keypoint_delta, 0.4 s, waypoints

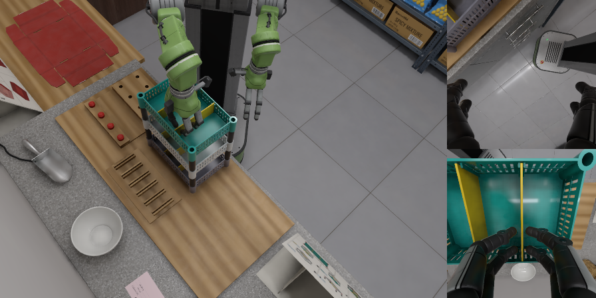R -51 890 560, 1 100 -2, 68 -2 -74, 14, tips 19 -15 147, 18 15 146, -18 15 146, -18 -15 147. L 157 1052 784, -7 100 0, -3 0 100, 126, tips 18 91 135, 18 -91 135, -18 -92 135, -18 91 135. Base. Camera 1184, 6 88 48, 100 -6 0

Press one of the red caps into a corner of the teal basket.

R482441515475501497506499475t500490500i500510500m500510500r500490500 L500501500500499500500499500i500500500m500501499r500500500 B500500500
